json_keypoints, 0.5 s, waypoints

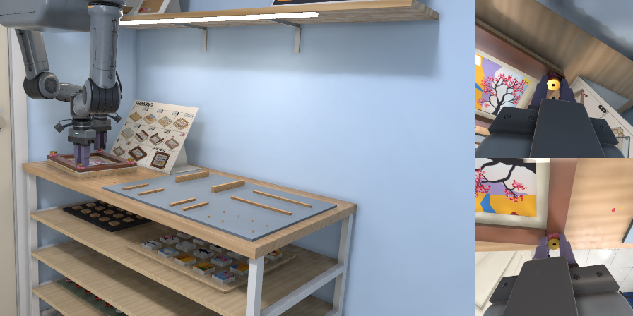R 185 113 58, 0 -1 -100, 17 -99 1, 23. L 416 352 60, 0 -1 -100, 96 27 0, 27. Base. Camera -679 -1320 402, 76 62 -18, 64 -77 6
{"right": {"points": [184.4, 113.2, 178.4, 181.2, 133.9, 58.3, 188.6, 91.2, 58.5]}, "left": {"points": [415.0, 352.6, 179.5, 438.0, 358.2, 59.6, 393.1, 345.6, 59.5]}, "base": [0.0, 0.0, 0.000]}

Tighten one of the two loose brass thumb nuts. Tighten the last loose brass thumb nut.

{"right": {"points": [182.0, 114.3, 178.4, 183.5, 123.6, 58.4, 181.4, 103.7, 58.5]}, "left": {"points": [415.5, 353.0, 179.4, 425.2, 352.8, 59.4, 404.9, 353.1, 59.5]}}
